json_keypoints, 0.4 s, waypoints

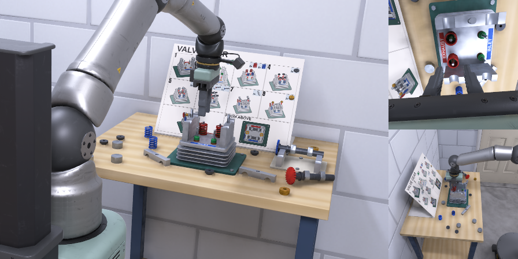R 674 -93 134, 0 0 -100, -100 -1 0, 35. Camera -808 -461 545, 92 24 -29, 28 -96 8
{"arm": {"points": [673.7, -93.0, 254.4, 701.5, -92.8, 134.4, 646.2, -93.2, 134.3]}}

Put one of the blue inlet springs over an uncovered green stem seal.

{"arm": {"points": [670.1, -42.3, 293.9, 700.7, -42.0, 174.0, 640.3, -42.4, 173.9]}}
